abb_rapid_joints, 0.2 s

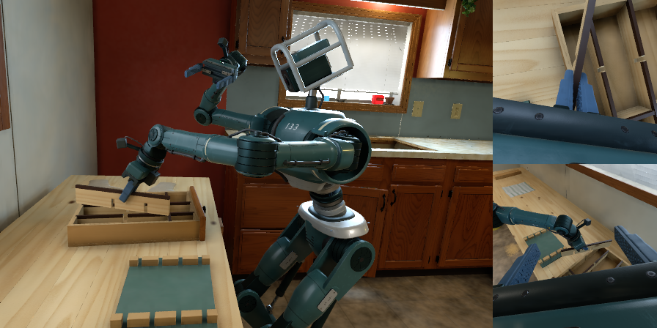R joints 94 45 -30 130 -96 85 29, 366 -99 1260, 70 63 -33, 71 -66 24, 110. L joints 93 24 -93 84 -104 62 33, 604 31 923, 45 -27 -85, -51 -86 0, 7. Torso joints 312. Base. Camera 612 1033 1250, -33 -92 -22, -94 33 6
T_ROB_R: MoveAbsJ [94.5,45.1,-30.2,129.7,-96.0,85.2,29.0], vmax, fine, tool0;
T_ROB_R: g_MoveTo 110.0;
T_ROB_L: MoveAbsJ [93.5,23.8,-92.6,83.8,-103.8,61.8,33.4], vmax, fine, tool0;
T_ROB_L: g_MoveTo 7.2;
Set_torso [311.7];
Set_base [0.0,0.0,0.0];

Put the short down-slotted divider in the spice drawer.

T_ROB_R: MoveAbsJ [94.3,45.3,-30.2,129.9,-96.0,85.0,29.0], vmax, fine, tool0;
T_ROB_L: MoveAbsJ [91.9,20.8,-90.8,78.2,-95.6,58.9,13.8], vmax, fine, tool0;
T_ROB_L: g_MoveTo 0.2;
Set_torso [312.9];
Set_base [-0.1,0.0,0.0];
